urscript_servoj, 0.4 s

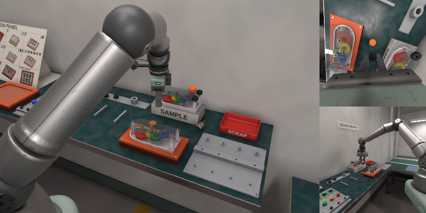R joints 75 45 51 90 -38 63 -93, 461 -377 106, 1 0 -100, 98 -20 1, 22. Torso joints 517. Base. Camera -342 -247 601, 83 -14 -54, -16 -99 0
servoj([1.3127, 0.7848, 0.8935, 1.5734, -0.6646, 1.1038, -1.6237])
rq_move(203)
set_torso([0.517])
set_base([0.000, 0.000, 0.0000])

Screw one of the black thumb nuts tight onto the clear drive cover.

servoj([1.6359, 0.7322, 1.0112, 1.7551, -0.7061, 1.0683, -2.1102])
rq_move(255)
set_base([0.000, 0.000, 0.0001])
